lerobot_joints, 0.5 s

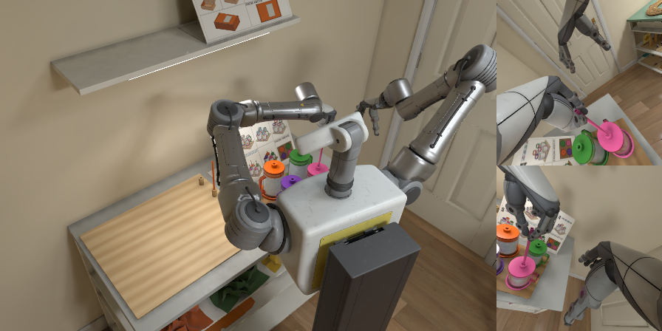R joints -3 146 -31 132 45 -3 89, 489 -465 386, 0 0 -100, 100 0 0, 104, tips 9 -10 133, 25 112 135, 7 113 135, -11 113 131. L joints 103 12 -81 89 83 -45 29, 542 -312 364, 1 -3 -100, -26 96 -4, 0, tips 17 -42 134, 26 -57 136, 7 -54 135, -11 -45 66. Torso joints 811. Base. Camera -547 536 1320, 69 -33 -64, -42 -91 1
{"right_j1.pos": -2.9, "right_j2.pos": 145.6, "right_j3.pos": -31.2, "right_j4.pos": 131.5, "right_j5.pos": 45.3, "right_j6.pos": -2.6, "right_j7.pos": 88.9, "right_grip.pos": 100, "right_thumb_x.pos": 8.8, "right_thumb_y.pos": -9.9, "right_thumb_z.pos": 133.1, "right_index_x.pos": 24.9, "right_index_y.pos": 112.2, "right_index_z.pos": 134.9, "right_middle_x.pos": 6.5, "right_middle_y.pos": 112.7, "right_middle_z.pos": 135.3, "right_ring_x.pos": -11.4, "right_ring_y.pos": 113.1, "right_ring_z.pos": 131.3, "left_j1.pos": 103.2, "left_j2.pos": 12.5, "left_j3.pos": -81.3, "left_j4.pos": 88.5, "left_j5.pos": 83.0, "left_j6.pos": -44.8, "left_j7.pos": 29.5, "left_grip.pos": 0, "left_thumb_x.pos": 17.2, "left_thumb_y.pos": -42.3, "left_thumb_z.pos": 134.3, "left_index_x.pos": 26.0, "left_index_y.pos": -57.4, "left_index_z.pos": 135.7, "left_middle_x.pos": 6.8, "left_middle_y.pos": -53.7, "left_middle_z.pos": 134.7, "left_ring_x.pos": -10.6, "left_ring_y.pos": -44.5, "left_ring_z.pos": 66.4, "t1.pos": 810.8, "forward.pos": 0.0, "left.pos": 0.0, "turn_left.pos": 0.0}

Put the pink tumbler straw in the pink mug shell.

{"right_j1.pos": -2.9, "right_j2.pos": 145.6, "right_j3.pos": -31.2, "right_j4.pos": 131.5, "right_j5.pos": 45.3, "right_j6.pos": -2.5, "right_j7.pos": 88.9, "right_grip.pos": 100, "right_thumb_x.pos": 8.8, "right_thumb_y.pos": -9.9, "right_thumb_z.pos": 133.1, "right_index_x.pos": 24.9, "right_index_y.pos": 112.2, "right_index_z.pos": 134.9, "right_middle_x.pos": 6.5, "right_middle_y.pos": 112.7, "right_middle_z.pos": 135.4, "right_ring_x.pos": -11.4, "right_ring_y.pos": 113.0, "right_ring_z.pos": 131.4, "left_j1.pos": 102.4, "left_j2.pos": 12.2, "left_j3.pos": -81.9, "left_j4.pos": 88.6, "left_j5.pos": 81.8, "left_j6.pos": -44.2, "left_j7.pos": 29.9, "left_grip.pos": 0, "left_thumb_x.pos": 17.0, "left_thumb_y.pos": -45.4, "left_thumb_z.pos": 133.4, "left_index_x.pos": 25.3, "left_index_y.pos": -54.8, "left_index_z.pos": 134.9, "left_middle_x.pos": 6.7, "left_middle_y.pos": -52.7, "left_middle_z.pos": 134.2, "left_ring_x.pos": -10.6, "left_ring_y.pos": -44.1, "left_ring_z.pos": 67.0, "t1.pos": 810.8, "forward.pos": 0.0, "left.pos": 0.0, "turn_left.pos": 0.0}
